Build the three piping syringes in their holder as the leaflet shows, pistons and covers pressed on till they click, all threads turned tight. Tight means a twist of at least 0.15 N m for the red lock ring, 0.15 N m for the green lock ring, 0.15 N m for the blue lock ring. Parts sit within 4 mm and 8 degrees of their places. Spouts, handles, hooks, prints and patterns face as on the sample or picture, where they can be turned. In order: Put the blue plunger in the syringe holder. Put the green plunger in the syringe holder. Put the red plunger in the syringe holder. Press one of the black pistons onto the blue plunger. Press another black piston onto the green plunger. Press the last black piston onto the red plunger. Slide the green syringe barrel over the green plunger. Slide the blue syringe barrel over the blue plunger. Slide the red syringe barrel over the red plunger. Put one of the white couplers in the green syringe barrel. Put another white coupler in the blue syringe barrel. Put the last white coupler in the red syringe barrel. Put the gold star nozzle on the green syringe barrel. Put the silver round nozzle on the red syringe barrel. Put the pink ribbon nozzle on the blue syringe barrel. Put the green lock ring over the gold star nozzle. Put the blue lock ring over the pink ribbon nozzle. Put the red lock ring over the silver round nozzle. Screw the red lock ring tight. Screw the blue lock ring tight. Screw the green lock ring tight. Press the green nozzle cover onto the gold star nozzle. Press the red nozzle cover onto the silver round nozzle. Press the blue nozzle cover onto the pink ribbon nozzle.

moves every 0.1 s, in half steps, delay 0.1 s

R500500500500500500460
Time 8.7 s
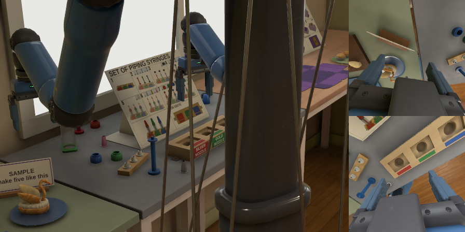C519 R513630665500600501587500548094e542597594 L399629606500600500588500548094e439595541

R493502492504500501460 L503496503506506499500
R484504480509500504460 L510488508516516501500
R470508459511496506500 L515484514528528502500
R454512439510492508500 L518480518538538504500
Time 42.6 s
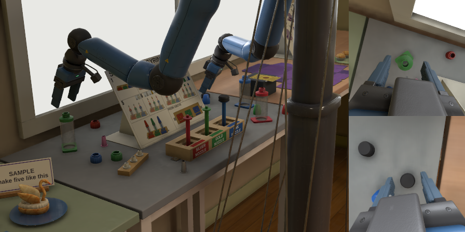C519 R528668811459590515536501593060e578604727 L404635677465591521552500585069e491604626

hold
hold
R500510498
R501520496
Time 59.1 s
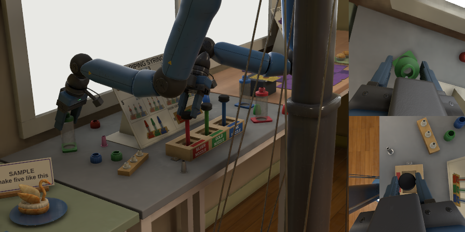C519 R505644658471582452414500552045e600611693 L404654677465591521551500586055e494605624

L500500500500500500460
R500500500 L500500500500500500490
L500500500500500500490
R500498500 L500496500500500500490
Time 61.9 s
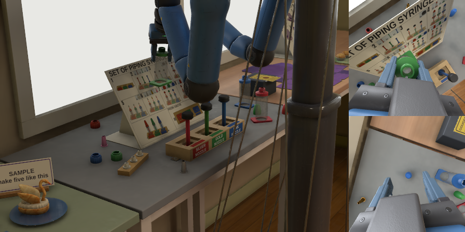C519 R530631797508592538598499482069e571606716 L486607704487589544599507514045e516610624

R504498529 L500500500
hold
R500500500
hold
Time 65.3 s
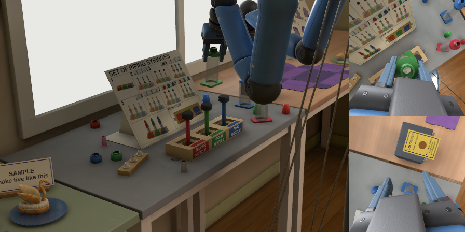C519 R573631793508591540598500480069e614606710 L529607696488589545599506514045e559610616

R485514464500490500500 L485516464497502495500
R476524440500482500500 L476526440495504493500
R469532426500476500500 L471536428494502490500
R474536441500480500500 L477538446495502493500
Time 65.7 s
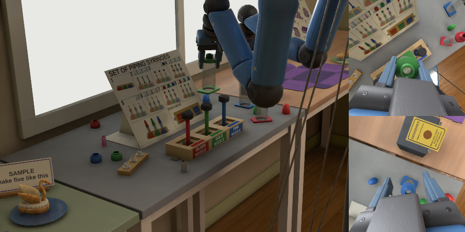C519 R568636781503591541600500493069e617608702 L524613685494591542599501513045e561611608

R486532468500490500500 L488534473497502497500
R496522491500496500500 L495520493
hold
hold
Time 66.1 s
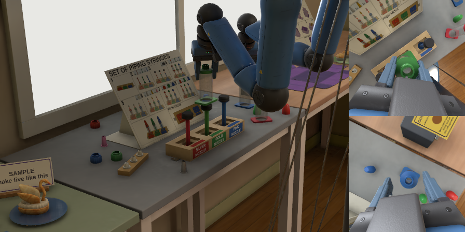C519 R566641777501591541600500498069e619609698 L522618681495591541599500512045e562611605

R500498500
hold
hold
R498498498 L498498498
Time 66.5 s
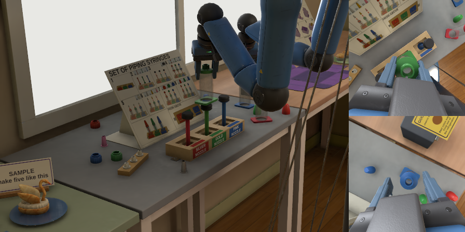C519 R566641777501591541600500498069e619609698 L522618682495591541599500512045e562611605

R500498498 L500498498
hold
hold
hold
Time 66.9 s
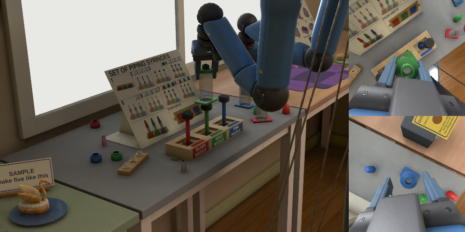C519 R566641777501591541600500498069e619609698 L522618681495591540599500512045e562611605

hold
R500512500 L500508500500498500500
R502528500 L502516502500496500500
R504546501 L502518502500496500500
R504556501 L502518502
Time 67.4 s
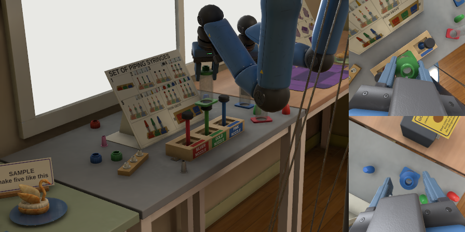C519 R566644777501591541600500498069e620609698 L522620681495591540599500513045e563611604

R502548498 L502526500
R500532498 L500542498
R500516500 L500558498
L500566500
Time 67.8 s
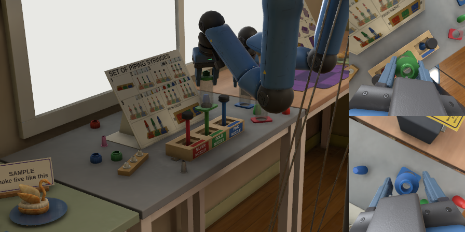C519 R567654777501591541600500498069e621610696 L522625682494591541599500514045e565611601

L500568500
L500564498
L500556498
L500544498
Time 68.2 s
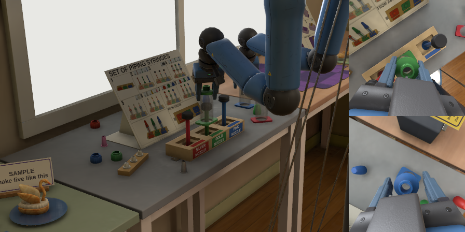C519 R567654777501591541600500498069e621610696 L522639682494591541599500514045e569611595

L500528498
hold
hold
hold
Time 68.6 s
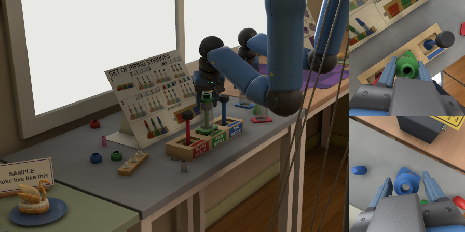C519 R567654777501591541600500498069e621610696 L522643682494591541599500514045e570611594

hold
hold
R500500502
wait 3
L500506498502500500500
L503506495508502502500
L504506493512502503500
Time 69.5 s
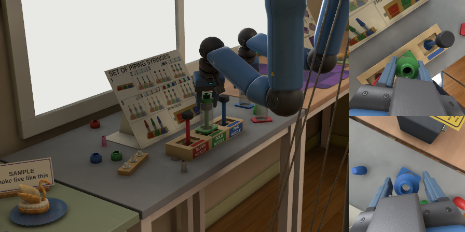C519 R567654777501591541600500498069e621610696 L522643682493590544599501513045e571611593

L504506491510502502500
R500500500 L504508493505502503500
L503510495
L502510492
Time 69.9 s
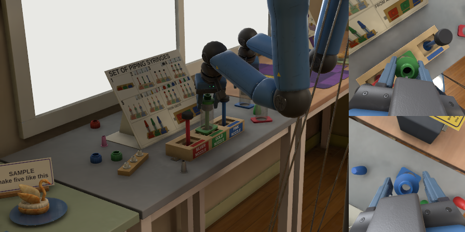C519 R567654777501591541600500498069e621610696 L523643680492587549599502513045e574610589

L503508488
L502508490497500497500
L502510492
L501512496492500498500
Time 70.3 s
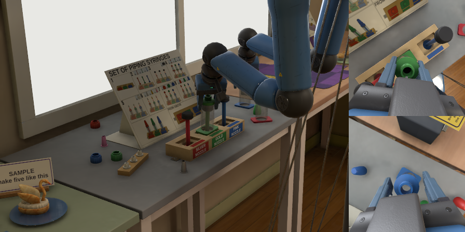C519 R567655777501591541600500498069e621610696 L523643679492586550599502513045e575610588

L500514500488500497500
L498516502487500495500
L498516502489500495500
L499514504490500498500
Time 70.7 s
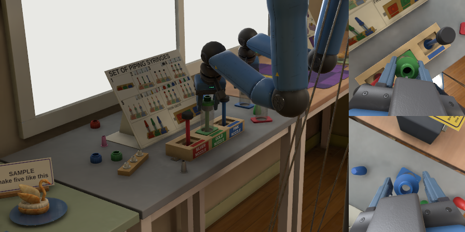C519 R567655777501591541600500498069e621610696 L523645680493589545599501513045e573611590

L499514504490500498500
L500514502
L500514502
hold
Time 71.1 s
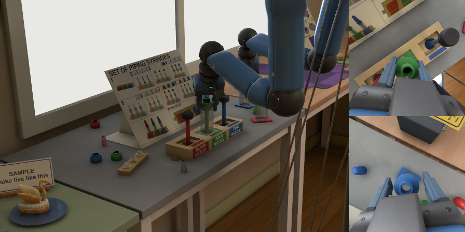C519 R567654777501591541600500498069e621610696 L522647682494591541599500513045e570611593

hold
L502506498498502498500
R498500500500500500460 L502502498498502498518
R498500500500500500460
R500500500500500500460
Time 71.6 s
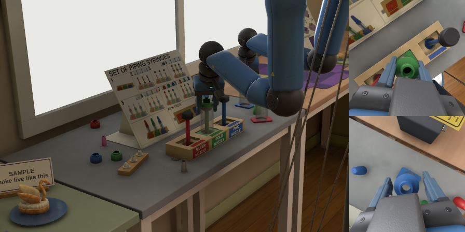C519 R567655777501591541600500498066e621610696 L522647682495591541599500513045e570611594

R500498500500500500460
R500498500500500500460
R500500500500500500490
R500496500500500500490 L498496500
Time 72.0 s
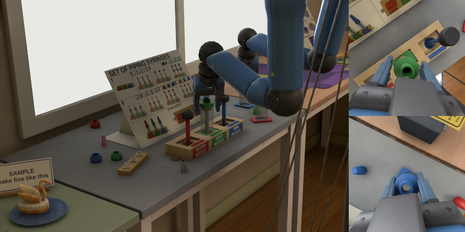C519 R567654777501591541600500498045e621610696 L523647682495591541599500512063e570611594

R500480500500498500490 L498480500
R498460498498496500500 L500458500
R495432487494482499500 L500434498
R488408473491464496500 L493420494498498500472
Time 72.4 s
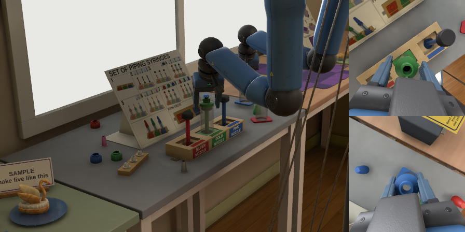C519 R566648777500592540600500501045e621610697 L523640681495591541599500512063e569611596

R480402451489448494500 L473436476498494500500
R471410428487436495500 L449466452497488497500
R463428408490430498500 L427494431495478497500
R457442396496430501500 L411512419495470497500
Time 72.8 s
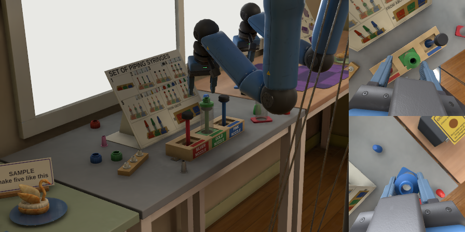C519 R563630767490595531593498536045e619609698 L517629676494592539598499517057e567611599

R455458388499430506500 L408524414495468497500
R454470383498430508500 L409530412493466496500
R454480381500430508500 L408534414492466498500
R452484381500428508500 L408536416494466499500
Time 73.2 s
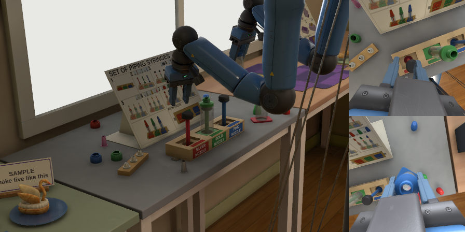C519 R553620743474594520562501578045e621610693 L497633658489594533592497540035e566611600

R452486381500428508500 L410540417494466499500
R454488381502434509500 L410542417494466501500
R459492389503446507500 L413548419496468501500
R464496404502462502500 L422550427498474502500
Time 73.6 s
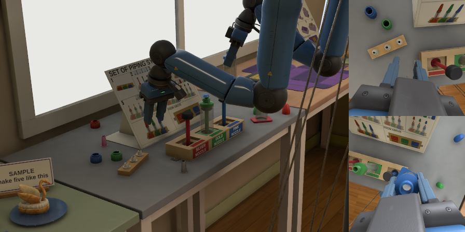C519 R543617717461592505515501599045e624611688 L477642639483595526579497562035e560611602

R476506433500478502500 L446546447498484502500
R488512462 L470536471498492502500
R495510485 L488520489
L498506500
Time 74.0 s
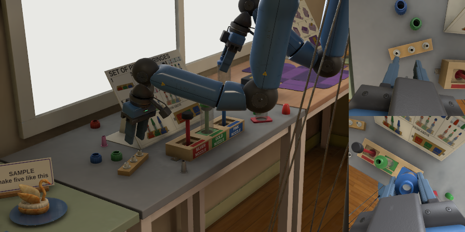C519 R537618702460591499496500600045e624611687 L465652627480595523570498572035e554611602

hold
hold
hold
hold
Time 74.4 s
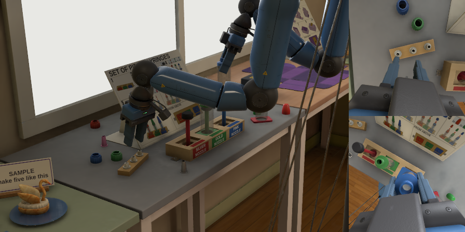C519 R537618702459591498496500600045e624611687 L465652627479595522569499572035e554611602

hold
L500500502
hold
R500500498
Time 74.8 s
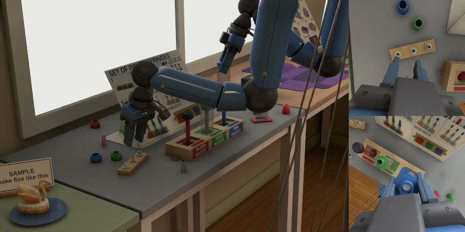C519 R537618702460591498496500600045e624611687 L464652627479595522569499572035e554611602

hold
hold
R500508498
R498518498502500500500
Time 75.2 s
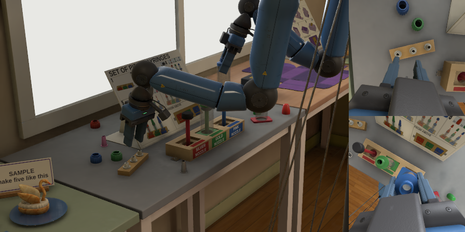C519 R537618702459591498496500600045e624611687 L464652628479595522569499572035e554611602

R498520498
R500518500
R502526500
R500544500
